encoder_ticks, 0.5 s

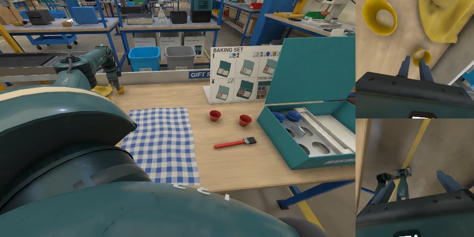R joints 62 81 -46 130 -83 104 -132, 321 -329 204, 1 0 -100, 0 -100 0, 110. L joints 66 73 -72 25 -91 71 -77, 348 794 66, 10 17 -98, 45 87 19, 25. Torso joints 375. Base. Head 43 46. Camera 88 55 504, 51 48 -72, 68 -73 0
2754,2971,1520,3528,1101,3234,550,110,2800,2880,1233,2327,1018,2856,1176,25,375,0,0,2048,2538,2570

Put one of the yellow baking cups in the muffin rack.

2754,2970,1520,3528,1101,3235,551,110,2799,2873,1232,2317,1017,2848,1172,25,375,0,0,2048,2538,2570
